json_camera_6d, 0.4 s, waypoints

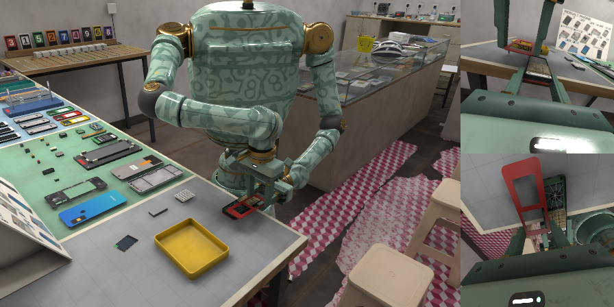R 76 114 876, 1 87 49, -71 -34 61, 49. L 61 134 936, -70 31 -64, -71 -34 61, 50. Base. Camera 559, 1 -88 -47
{"right": {"position": [0.076, 0.114, 0.876], "rotation": [-0.700, 0.354, -0.621, -0.715, -0.339, 0.612], "gripper": 0.049}, "left": {"position": [0.061, 0.134, 0.936], "rotation": [0.033, -0.888, -0.458, -0.713, -0.342, 0.612], "gripper": 0.050}, "base": [0.000, 0.000, 0.000]}

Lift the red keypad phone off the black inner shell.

{"right": {"position": [0.086, 0.149, 0.852], "rotation": [-0.698, 0.332, -0.634, -0.716, -0.334, 0.614], "gripper": 0.040}, "left": {"position": [0.061, 0.134, 0.936], "rotation": [0.034, -0.887, -0.460, -0.714, -0.344, 0.610], "gripper": 0.040}, "base": [0.000, 0.000, 0.000]}
